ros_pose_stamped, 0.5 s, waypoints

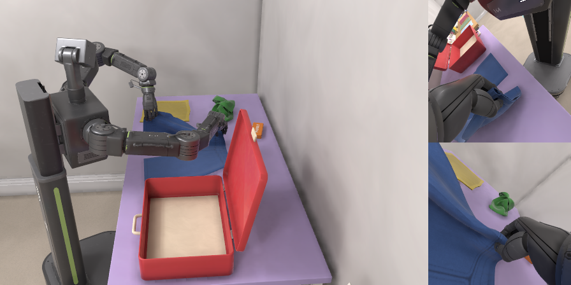R 657 -60 57, 13 15 -98, 64 75 20, 0, tips 14 42 100, 16 54 105, 3 54 105, -10 49 102, -23 50 92. L 389 129 142, 8 20 -98, 35 91 22, 0, tips 12 -46 99, 18 -50 106, 3 -48 105, -10 -43 102, -24 -44 92. Base. Camera -305 -1621 1097, 45 74 -51, 86 -52 0
right_pose: {position: {x: 0.6574, y: -0.0604, z: 0.0573}, orientation: {x: 0.344, y: 0.934, z: 0.091, w: 0.037}}
right_gripper: {position: 0.0000}
right_thumb: {thumb_x: 0.0138, thumb_y: 0.0416, thumb_z: 0.0996}
right_index: {index_x: 0.0161, index_y: 0.0545, index_z: 0.1047}
right_middle: {middle_x: 0.0028, middle_y: 0.0540, middle_z: 0.1047}
right_ring: {ring_x: -0.0102, ring_y: 0.0486, ring_z: 0.1022}
right_little: {little_x: -0.0230, little_y: 0.0502, little_z: 0.0920}
left_pose: {position: {x: 0.3895, y: 0.1295, z: 0.1418}, orientation: {x: 0.183, y: 0.977, z: 0.107, w: 0.023}}
left_gripper: {position: 0.0000}
left_thumb: {thumb_x: 0.0117, thumb_y: -0.0455, thumb_z: 0.0987}
left_index: {index_x: 0.0183, index_y: -0.0503, index_z: 0.1061}
left_middle: {middle_x: 0.0026, middle_y: -0.0481, middle_z: 0.1052}
left_ring: {ring_x: -0.0105, ring_y: -0.0433, ring_z: 0.1024}
left_little: {little_x: -0.0235, little_y: -0.0437, little_z: 0.0921}
base: {forward: 0.0000, left: 0.0000, turn_left: 0.000}

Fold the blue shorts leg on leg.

right_pose: {position: {x: 0.6435, y: -0.0936, z: 0.0703}, orientation: {x: 0.354, y: 0.922, z: 0.144, w: 0.056}}
right_thumb: {thumb_x: 0.0171, thumb_y: 0.0622, thumb_z: 0.0866}
right_index: {index_x: 0.0166, index_y: 0.0344, index_z: 0.0967}
right_middle: {middle_x: 0.0039, middle_y: 0.0449, middle_z: 0.1006}
right_ring: {ring_x: -0.0102, ring_y: 0.0485, ring_z: 0.1022}
right_little: {little_x: -0.0229, little_y: 0.0502, little_z: 0.0921}
left_pose: {position: {x: 0.3538, y: 0.0472, z: 0.1714}, orientation: {x: 0.177, y: 0.970, z: 0.163, w: 0.032}}
left_thumb: {thumb_x: 0.0172, thumb_y: -0.0647, thumb_z: 0.0855}
left_index: {index_x: 0.0164, index_y: -0.0276, index_z: 0.0954}
left_middle: {middle_x: 0.0037, middle_y: -0.0385, middle_z: 0.1004}
left_ring: {ring_x: -0.0102, ring_y: -0.0433, ring_z: 0.1025}
left_little: {little_x: -0.0233, little_y: -0.0449, little_z: 0.0921}
base: {forward: 0.0001, left: 0.0000, turn_left: 0.000}
